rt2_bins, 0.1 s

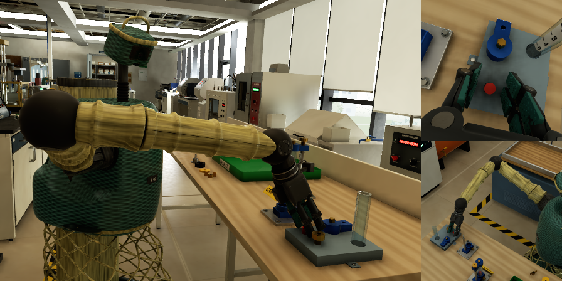R 809 -132 875, 35 36 -86, 70 -71 -1, 45. Base. Camera 980 -999 1216, -47 87 -16, 87 48 5

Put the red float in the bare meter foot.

0 128 129 127 128 128 128 243 128 128 128
